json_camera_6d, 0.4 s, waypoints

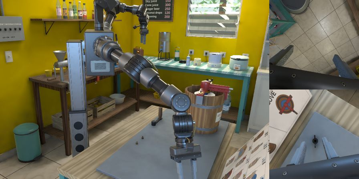R 205 339 858, 8 100 -5, -97 7 -24, 44. L 77 -431 2022, -1 95 30, -17 -30 94, 110. Base. Camera 640, 1 -95 -30
{"right": {"position": [0.205, 0.339, 0.858], "rotation": [0.238, -0.069, -0.969, -0.968, 0.070, -0.243], "gripper": 0.044}, "left": {"position": [0.077, -0.431, 2.022], "rotation": [-0.985, 0.039, -0.167, -0.171, -0.296, 0.940], "gripper": 0.110}, "base": [0.000, 0.000, 0.000]}

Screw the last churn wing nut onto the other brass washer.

{"right": {"position": [0.204, 0.353, 0.860], "rotation": [0.117, -0.069, -0.991, -0.992, 0.028, -0.119], "gripper": 0.044}, "left": {"position": [0.077, -0.430, 2.022], "rotation": [-0.985, 0.039, -0.166, -0.171, -0.296, 0.940], "gripper": 0.110}, "base": [0.000, 0.000, 0.000]}
